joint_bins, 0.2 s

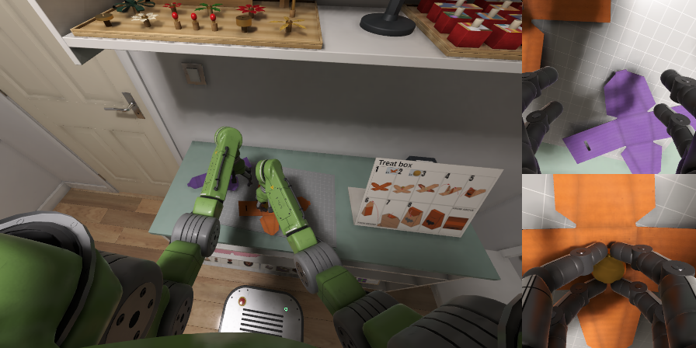R joints -30 9 29 62 136 125 61, 486 39 826, 0 0 -100, -26 96 0, 1, tips 19 -8 145, 18 9 146, -18 9 146, -18 -10 146. L joints -2 -1 58 47 48 -131 -25, 545 185 892, 0 0 -100, -27 96 0, 92, tips 18 54 147, 18 -54 146, -18 -54 147, -18 54 147. Torso joints 746. Base. Camera 106 12 1583, 58 9 -81, 15 -99 0

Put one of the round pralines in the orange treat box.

128 128 128 128 128 128 128 0 128 127 129 128 130 129 128 130 129 128 127 129 128 128 128 128 128 128 128 185 128 128 128 128 128 128 128 128 128 128 128 128 128 128 128 128
